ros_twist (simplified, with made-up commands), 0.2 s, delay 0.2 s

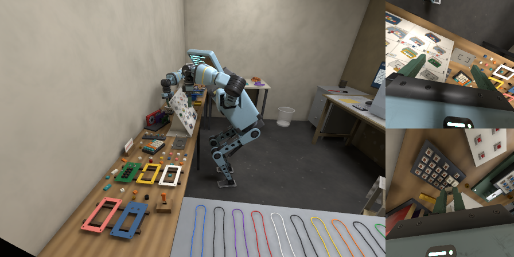R 568 -94 83, -10 10 -99, -75 -66 1, 17. L 387 355 260, 0 0 -100, 0 100 0, 110. Base. Camera 407 1476 645, -3 -89 -46, -100 4 -1

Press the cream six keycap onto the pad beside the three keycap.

right_twist: {linear: {x: 0.037, y: -0.024, z: -0.020}, angular: {x: 0.15, y: 0.02, z: -1.58}}
right_gripper: {position: 0.000}
left_twist: {linear: {x: 0.000, y: 0.000, z: 0.000}, angular: {x: 0.00, y: 0.00, z: 0.00}}
left_gripper: {position: 0.110}
cmd_vel: {linear: {x: 0.000, y: 0.000}, angular: {z: 0.00}}
